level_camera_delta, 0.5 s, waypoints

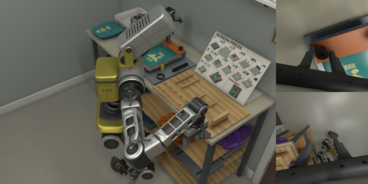R 220 995 798, 0 100 0, -81 0 -58, 60. L 213 1151 1879, 0 100 0, 6 0 -100, 41. Base. Camera 2051, 0 66 75, 100 1 0

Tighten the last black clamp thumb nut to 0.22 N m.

L500500500499533500485 B500500500
